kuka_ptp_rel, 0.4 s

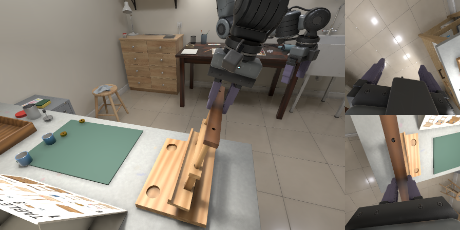R joints 89 10 -123 68 -72 15 15, 518 -148 300, -16 -16 -97, -71 -67 23, 27. L joints 4 7 2 97 30 -104 -32, 443 337 239, 0 0 -100, 0 -100 0, 94. Torso joints 652. Base. Camera 776 -413 513, -73 39 -56, 49 87 -4

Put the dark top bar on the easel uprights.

R: PTP_REL {A1 -1.34, A2 -0.15, A3 -0.45, A4 -0.91, A5 0.94, A6 -0.64, A7 -0.29}
R: GRIP(19.7)
